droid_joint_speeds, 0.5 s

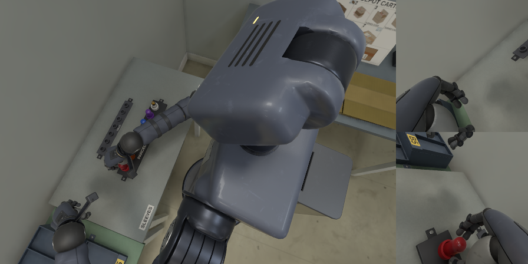R joints 31 -1 -63 87 12 -69 28, 455 151 929, 0 0 -100, 77 64 0, 37, tips 15 21 124, 24 73 125, 7 73 125, -10 40 65, -22 39 59. L joints 11 76 -33 121 39 -53 50, 458 354 1009, 0 0 -100, -100 0 0, 36, tips 15 -21 124, 24 -72 125, 7 -73 126, -10 -41 65, -21 -39 60. Torso joints 854. Base. Camera 96 153 1777, 14 -31 -94, -90 -44 0

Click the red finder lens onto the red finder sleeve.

[0.04, -0.01, 0.03, 0.08, 0.03, -0.12, 0.00, 0.62, 0.000, 0.000, 0.000, 0.000, 0.000, 0.000, 0.000, 0.000, 0.000, 0.000, 0.000, 0.003, 0.000, 0.000, 0.000, 0.00, 0.00, 0.00, 0.00, 0.00, 0.00, 0.00, 0.63, 0.000, 0.000, 0.000, 0.000, 0.000, 0.000, 0.000, 0.000, 0.000, 0.000, 0.000, 0.000, 0.000, 0.000, 0.000, 0.000, 0.000, 0.000, 0.000]
